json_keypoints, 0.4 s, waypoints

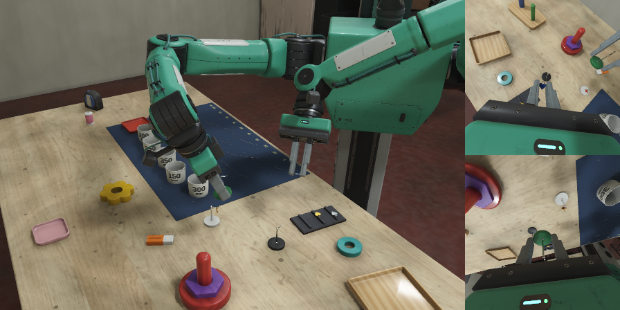R 611 -350 146, -22 37 -90, -86 -51 0, 38. L 524 -194 158, 66 -6 -74, -8 -100 0, 14. Base. Camera 1362 -148 680, -84 -20 -50, -22 97 -1
{"right": {"points": [637.6, -393.4, 254.3, 636.3, -334.8, 145.6, 586.2, -364.3, 145.9]}, "left": {"points": [443.9, -187.4, 247.0, 522.2, -210.9, 157.5, 525.1, -177.2, 157.6]}, "base": [0.0, 0.0, 0.000]}

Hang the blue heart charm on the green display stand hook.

{"right": {"points": [637.8, -393.7, 254.3, 632.6, -337.3, 145.6, 590.4, -362.1, 145.8]}, "left": {"points": [468.5, -175.4, 250.2, 542.5, -251.2, 192.0, 560.1, -228.3, 191.7]}, "base": [0.0, -0.3, 0.000]}
